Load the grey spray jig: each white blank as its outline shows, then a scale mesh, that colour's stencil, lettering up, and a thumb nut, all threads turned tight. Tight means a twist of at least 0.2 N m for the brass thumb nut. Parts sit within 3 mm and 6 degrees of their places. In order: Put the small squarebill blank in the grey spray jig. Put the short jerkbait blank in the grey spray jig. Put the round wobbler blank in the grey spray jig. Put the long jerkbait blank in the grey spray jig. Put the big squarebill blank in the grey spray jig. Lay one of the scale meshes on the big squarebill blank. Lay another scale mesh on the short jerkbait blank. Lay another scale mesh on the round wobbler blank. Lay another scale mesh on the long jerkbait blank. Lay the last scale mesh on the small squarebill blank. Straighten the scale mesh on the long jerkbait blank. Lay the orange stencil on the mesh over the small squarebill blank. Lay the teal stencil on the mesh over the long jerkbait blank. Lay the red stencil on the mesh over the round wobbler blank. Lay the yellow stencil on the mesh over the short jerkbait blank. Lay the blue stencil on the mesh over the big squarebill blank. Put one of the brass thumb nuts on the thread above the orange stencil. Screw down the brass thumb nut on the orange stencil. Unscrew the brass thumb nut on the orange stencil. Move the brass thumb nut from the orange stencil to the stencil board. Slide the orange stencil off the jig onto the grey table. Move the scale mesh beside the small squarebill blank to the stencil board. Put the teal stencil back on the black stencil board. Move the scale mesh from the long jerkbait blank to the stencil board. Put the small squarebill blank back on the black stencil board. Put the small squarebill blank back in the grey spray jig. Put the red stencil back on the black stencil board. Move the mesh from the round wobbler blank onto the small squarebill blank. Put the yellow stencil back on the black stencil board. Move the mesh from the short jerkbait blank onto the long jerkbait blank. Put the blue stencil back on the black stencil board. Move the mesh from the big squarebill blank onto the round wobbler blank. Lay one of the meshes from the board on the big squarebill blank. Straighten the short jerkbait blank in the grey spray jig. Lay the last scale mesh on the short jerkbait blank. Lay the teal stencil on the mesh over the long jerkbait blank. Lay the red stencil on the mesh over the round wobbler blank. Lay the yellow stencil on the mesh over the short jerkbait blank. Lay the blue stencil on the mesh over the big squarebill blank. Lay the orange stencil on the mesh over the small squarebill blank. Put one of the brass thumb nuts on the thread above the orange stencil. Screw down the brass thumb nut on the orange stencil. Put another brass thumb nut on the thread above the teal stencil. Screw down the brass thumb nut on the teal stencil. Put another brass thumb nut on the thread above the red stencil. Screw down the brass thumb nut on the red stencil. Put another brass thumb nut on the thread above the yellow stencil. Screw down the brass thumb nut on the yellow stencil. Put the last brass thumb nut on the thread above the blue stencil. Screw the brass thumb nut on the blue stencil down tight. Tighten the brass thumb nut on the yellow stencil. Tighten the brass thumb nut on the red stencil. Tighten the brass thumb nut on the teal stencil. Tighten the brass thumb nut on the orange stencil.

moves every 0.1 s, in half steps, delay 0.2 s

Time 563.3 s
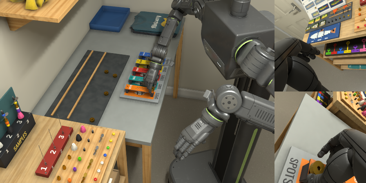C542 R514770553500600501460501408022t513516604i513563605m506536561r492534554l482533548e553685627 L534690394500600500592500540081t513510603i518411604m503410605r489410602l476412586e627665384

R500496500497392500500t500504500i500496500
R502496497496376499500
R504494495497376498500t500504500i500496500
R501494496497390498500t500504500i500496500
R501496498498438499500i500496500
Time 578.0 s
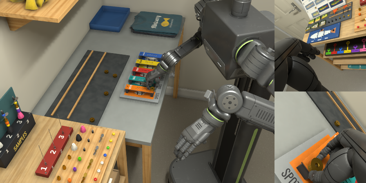C542 R514770554500600499400500508011t512522604i513554605m505538553r492535548l482534543e595719600 L535690394500600500592500540081t513510603i518411604m503410605r489410602l476412586e627665384

R500500500t499500500i500500499
R500500500500492500500t500499500i500501500e494494515
R500500500500454500500t500498500i499501500e475470571
R500500500500416500500t501498500i500502500
R500500500501386498500t500496500i500504500
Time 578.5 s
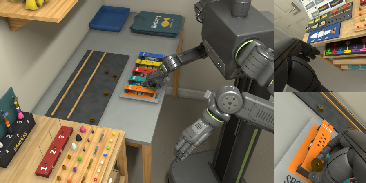C542 R513770553499600499403499524014t511520605i513555605m505538553r492535548l482534543e598722594 L535690393500600500592500540081t513510603i518411604m503410605r489410602l476412586e627665384

R501500498500368500500t500495499i500506500m500499504r500499503l500500501e372372667
R502500497498360499500t501495500i500506501m500498506l500499504
R503500500498366499500t501498500i500504500m500499507r500499506
R504498505498378499500t501500500i500502500m500500505
R502498511500390500500m500501504
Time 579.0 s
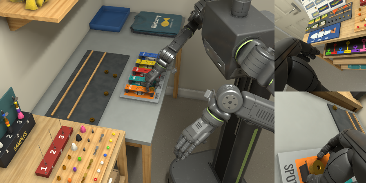C542 R514770552500600500423499436023t512514604i513562605m505536558r492533551l482533546e571698624 L535690394500600500592500540081t513510603i518411604m503410605r489410602l476412586e627665384

R499496514500398500500t500501500r499501502l500500503
R498496513500404500500
R498496506500400500500t500503500i500497500
R502496501498386499500t500505500i500496500r500500501
R502494497496374499500i500496500
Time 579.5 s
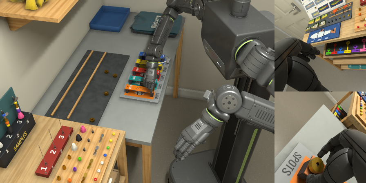C542 R514771554499600502489502401022t513515604i513562605m505537562r491534555l482533550e549684626 L534690394500600500592500540081t513510603i518411604m503410605r489410602l476412586e627665384

R504494495494380498500t500504500i500496500
R502494497497406498500t500504500i500496500
R501496498498460499500i500496500
R501498498500516500500t500504500i500497500
R503500500500562500500t500503499i500497499
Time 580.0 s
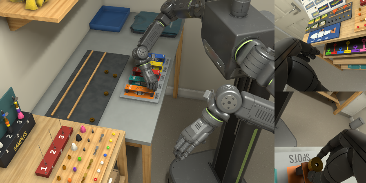C542 R514770553500600499558500418013t513521604i513557605m505537562r491534556l482533550e542692619 L534690394500600500592500540081t513510603i518411604m503410605r489410602l476412586e627665384

R502500501500590500500t500509498i501492498m500500498r500500498l501500498
R502500501500602500500t502514496i502487496m500500497
R500500503500606500500r500500497
R502498501498606499500t503514496i502486496m500500497l500500498e537474524
R502498497496604499500r500500498e556502519
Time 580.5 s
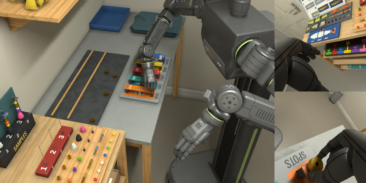C542 R514770554500600501502501400010t512523604i513555605m505537560r492534554l482533548e548685625 L535690394500600500592500540081t513510603i518411604m503410605r489410602l476412586e627665384

R504498495494604501500m500500497r500500498l500500498
R502498497496606502500r500500498l501500498e612568496
R500496500498610503500
R500496503500612503500t507516496i501490496m500500498r500500498l500501498
R499498504500612503500
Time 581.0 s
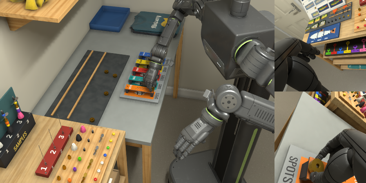C542 R514770553501600499432500426011t508521604i514552605m505537556r492534551l483533546e565693626 L534690395500600500592500540081t513510603i518411604m503410605r489410602l476412586e627665384

R499498504502612501500
R500498503502612501500t508516496m500500498r500501498l500501498
R500498503502610501500
R502498501502598501500
R503498500500580500500
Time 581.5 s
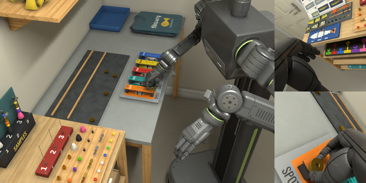C542 R514770554500600499400500498011t512522604i513553604m506537553r492534548l482535543e593717604 L535690394500600500592500540081t513510603i518411604m503410605r489410602l476412586e627665384

R501498498500550500500t504515496m500501500r500501499e518534424
R500498500500526500500
hold
hold
R498498499
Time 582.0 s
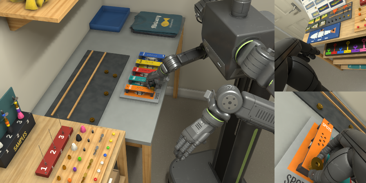C542 R514770554500600499406500534011t513523604i513554605m506538553r492535547l482535542e599725589 L535690394500600500592500540081t513510603i518411604m503410605r489410602l476412586e627665384

hold
Rt502507498i501494498
Rt501500500i500500501
R498498499500484500500t500499500i500501500
R498498499500458500500t500499500i500501500
R500500500500422500500t500498500i500502500
R499500502500392500500t500498500i500503500e422408656
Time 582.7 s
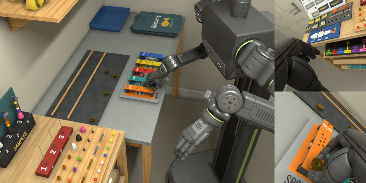C542 R514770553500600499403500525014t513521604i513556605m506538553r492535547l482535542e598723592 L535690394500600500592500540081t513510603i518411604m503410605r489410602l476412586e627665384

R502500501500370500500t500494500i500506500m500499503r500500502l500499503
R503500500500360500500t500494500m500500505r500499503
R502500501498364499500i500504500m500500505r500499506l500498505
R502498504498376499500t500499500m500500505l500499503
R501496508498390499500t500501500m500499504l500500503
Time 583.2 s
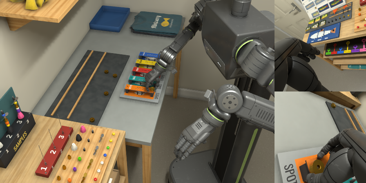C542 R514771552500600500421500439023t513514604i513562605m506538557r492534550l482534546e573700623 L535690394500600500592500540081t513510603i518411604m503410605r489410602l476412586e627665384

R501496513500398500500m500499504r500500502l500500501
R498496513500402500500l500500501
R498496509499402502500t500502500i500499500r500500502l501499502
R500496503497388500500t500505500i500496500
R502496497496374499500
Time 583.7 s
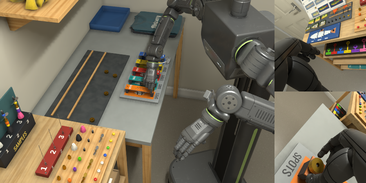C542 R514771554500600502486502401022t513515604i513563605m506536562r492534554l482533549e549684626 L534690394500600500592500540081t513510603i518411604m503410605r489410602l476412586e627665384

R502496494497376498500t499505500i500496500
R502496497497394498500t499504500i500496500
R501496498498444499500t500504500i500496500
R503498500498500499500t500499500i500496500
R503498500501550498500t500504499m500500499
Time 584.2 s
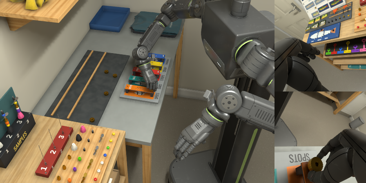C542 R514770553499600499559500420013t513521605i513557605m506536562r492534555l482532550e542693619 L534690394500600500592500540081t513510603i518411604m503410605r489410602l476412586e627665384

R502500501501582498500t500508498i501494498m500500497r500500498l500500498
R502500501500600500500t501510498i501494498
R500500503500608500500t502510498i501493498m500500497r500500497l501500498
R500500503500608500500t503511498i501492498m500500497l501500498
R503498500497606500500t503512497i502490497r500500498e540484520
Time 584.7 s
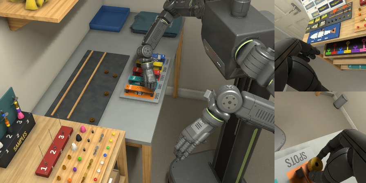C542 R514770553500600501509501400011t512523604i513555605m506537559r492534553l482532548e547687625 L535690394500600500592500540081t513510603i518411604m503410605r489410602l476412586e627665384

R504498495497604500500i502488496m500500497r500500498l500500498
R502498494496606502500r500500498l500500498e600556502
R501498496496610502500t504513497m500500497r500500498
R499496502498612503500t507515496i501492498r500500498l500501498
R499496504500614503500i500494498m500500498r500500498
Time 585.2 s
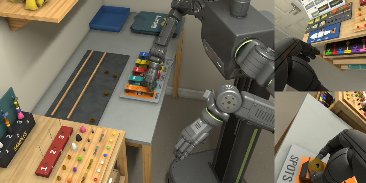C542 R514771553502600499437501422011t509521604i514552604m506537555r492534550l483533545e562691627 L534690394500600500592500540081t513510603i518411604m503410605r489410602l476412586e627665384

R501498506503614502500t508517495m500501498
R501498506503614502500r499501498l500501499
R499498504502614501500t506515496i501491498
R499498502502602501500t505514496
R500498500502588501500t504512497i502491498
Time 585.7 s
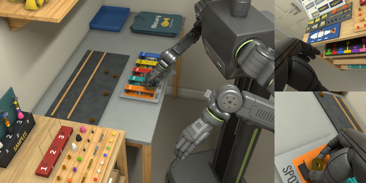C542 R514770554500600499400500493011t512523604i513554604m506538553r492535548l482534543e592715607 L535690394500600500592500540081t513510603i518411604m503410605r489410602l476412586e627665384

R500498500500560500500t501506499i500496499
Rt499500500i500500499
R499500502500494500500t500499500i500501500
R499500502502456501500t500498500i500502500
R500500503502416501500t501498500i500502500
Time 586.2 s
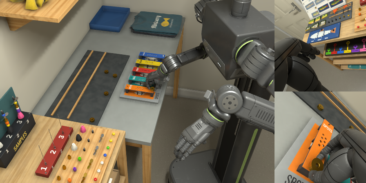C542 R514770553500600499405500531013t512521604i513555604m506538553r491535547l482534543e599724590 L535690394500600500592500540081t513510603i518411604m503410605r489410602l476412586e627665384

R502500501502386501500t501497500i500504500e414402660
R502500501500368500500t501495500i500505500m500499504r500500503l500500502
R503500500498358499500m500500505r500499503l500499503
R502500501498366499500i500503500m500500506r500499506l500499505
R501498506498380499500t500499500m500500505
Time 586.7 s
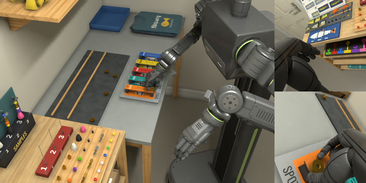C542 R514770552499600500412499452020t513516604i513561605m506537556r491534550l482534545e579705620 L535690394500600500592500540081t513510603i518411604m503410605r489410602l476412586e627665384

R500498510500392500500m500500504l501499503
R499496514500400500500i500501500m500499503r500500502l500500501
R498496513500402500500r500500502l500500501
R500496507500400500500t500503500i500498500l500500501
R500496500497386500500t500505500i500496500
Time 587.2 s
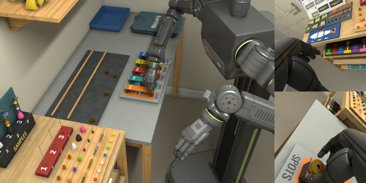C542 R514771553500600501475501403022t513515604i513563605m506536562r491534555l482533549e550684627 L534690394500600500592500540081t513510603i518411604m503410605r489410602l476412586e627665384

R502496497496374499500
R502494497496378499500t500504500i500497500
R502494497497400498500t500504500i500497500
R501496498498454499500
R501498498501510498500t500504500i500497500
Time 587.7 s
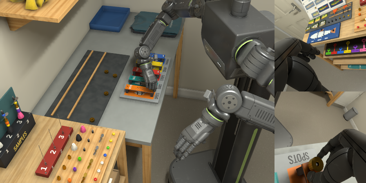C542 R514770553499600499554500416014t513521604i513558605m506536562r491534556l482533550e542692620 L534690394500600500592500540081t513510603i518411604m503410605r489410602l476412586e627665384

R503500500501558498500t499499500i500497501
R503500500500588500500t499502499i500500501
R502500501500602500500t501508498i501495499m500500499r500500499l501500499
R500500503500608500500t502514496i502490496m500500497r500500497l501500498
R502498501499608502500t503515496i502487495
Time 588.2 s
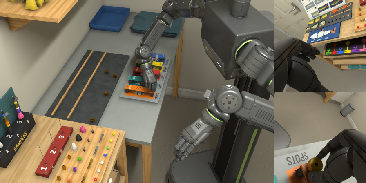C542 R514771553500600501521501402012t512522604i513556606m506536562r491534555l482533550e546688624 L535690394500600500592500540081t513510603i518411604m503410605r489410602l476412586e627665384

R504498498497606500500i501486496m500500497l501500498e547490520
R504496495494604501500t502513497m500500497r500500498l501500498
R502496494494606501500r500500498e608564498
R500496497498610503500t503515496i502488496m500500497r500500498l500500498
R499496502500612503500
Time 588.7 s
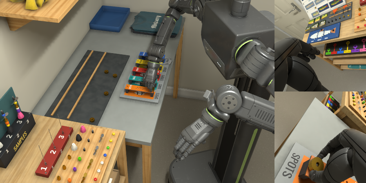C542 R514771553502600500447501415011t510521604i513553605m506536557r492533552l483533547e557688627 L534690394500600500592500540081t513510603i518411604m503410605r489410602l476412586e627665384

R498496506502614504500t507518495i502492497m500500498r500500498l500500498
R498498506500614503500m500501498r500500498
R498498506502614501500r500501498l500501498
R499498504502612501500i501491497
R500498503503600500500
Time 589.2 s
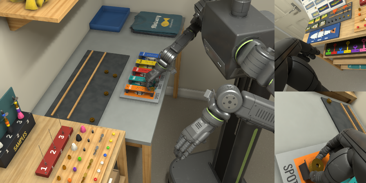C542 R514771553500600499402500480011t511522604i514554605m506537554r492533549l482533544e588712612 L535690394500600500592500540081t513510603i518411604m503410605r489410602l476412586e627665384

R502498501502582501500
R500498500502554501500m500501499r500501499l500501499
hold
R499498502500512500500
hold
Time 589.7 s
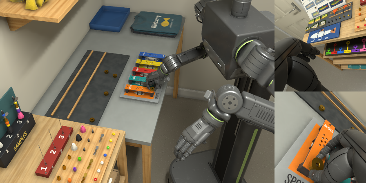C542 R514770553500600499405500532011t512523604i513555605m506538553r492535548l482535543e599724589 L535690394500600500592500540081t513510603i518411604m503410605r489410602l476412586e627665384

Ri501489497r500501499
hold
Rt502509498i501494498
Rt500501500i500499500r500499501
R499498502499488502500t500499500i501501500
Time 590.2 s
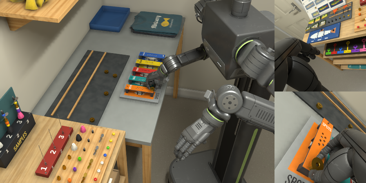C542 R514770553500600499406500534011t512523604i513555605m506538552r492536547l482535542e600725588 L535690394500600500592500540081t513510603i518411604m503410605r489410602l476412586e627665384

R499498502500464500500t500499500i500502500e483476560
R499500502500434500500t500499500i500502500
R502500501500404500500t500498500i500503500
R502500501500384500500t500495499i500505500m500499503r500500502l500500502e403396659
R502500501500374500500t501494499m500499505r500500503l500499503
